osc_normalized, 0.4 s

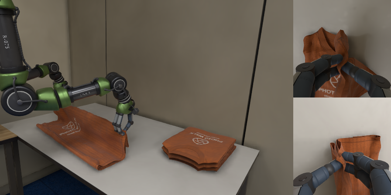R 483 -285 131, -13 -1 -99, -99 -9 13, 0, tips 0 -7 142, 12 7 144, -12 8 144. L 425 336 130, -12 -1 -99, 99 9 -13, 0, tips 0 6 142, 12 -7 144, -12 -7 144. Base. Camera -35 -1009 510, 65 72 -24, 75 -66 4

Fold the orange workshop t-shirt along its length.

[-0.156, -0.022, 0.154, -0.016, 0.049, 0.000, 1.00, 0.000, 0.000, 0.000, 0.000, 0.000, 0.000, 0.000, 0.000, 0.000, -0.158, -0.016, 0.153, 0.004, 0.062, 0.000, 1.00, 0.000, 0.000, 0.000, 0.000, 0.000, 0.000, 0.000, 0.000, 0.000, 0.000, 0.000, 0.000]
